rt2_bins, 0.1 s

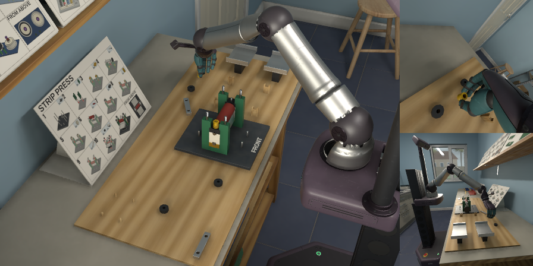R 648 -359 64, 0 0 -100, 35 -94 0, 13, tips 15 32 125, 21 61 125, 4 60 125, -12 55 122, -28 57 109. Base. Camera 15 1202 1237, 28 -70 -66, -93 -38 0

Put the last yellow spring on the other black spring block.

0 120 137 141 128 128 126 227 128 128 128 128 128 128 128 128 128 128 128 128 128 128 128 128 128 128
